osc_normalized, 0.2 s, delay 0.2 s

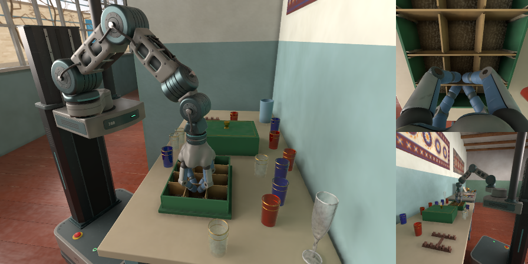R 600 -32 50, 0 0 -100, 94 -34 0, 11, tips 0 -16 154, 14 0 153, 0 14 153, -14 0 153. Base. Camera 933 -508 481, -52 76 -39, 83 56 -2

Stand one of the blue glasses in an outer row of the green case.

[-0.047, 0.021, 0.110, 0.000, 0.000, 0.000, 0.63, 0.000, 0.000, 0.000, -0.021, 0.000, -0.005, 0.000, -0.035, -0.007, 0.035, 0.000, -0.009, 0.000, 0.000, 0.000]
